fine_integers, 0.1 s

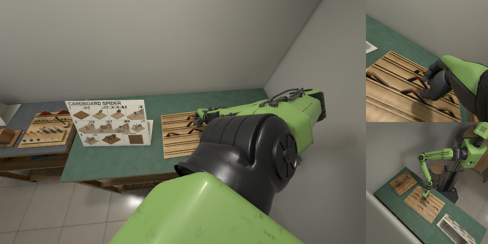R 289 -448 151, 9 9 -99, 70 -71 -1, 20, tips 15 29 125, 24 65 126, 6 64 125, -10 40 66. Base. Head -52 58. Camera 93 -55 846, 33 -42 -85, -79 -62 0
28894,-44775,15063,-28529,-11628,-1781,2023,1523,2922,12481,2411,6452,12561,592,6437,12524,-988,3980,6570,0,0,0,-9075,10114

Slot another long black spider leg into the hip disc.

28894,-44800,14345,-28528,-11629,-1791,2030,1491,2879,12480,2409,6456,12560,593,6441,12521,-990,4046,6514,-2,0,2,-9064,10115
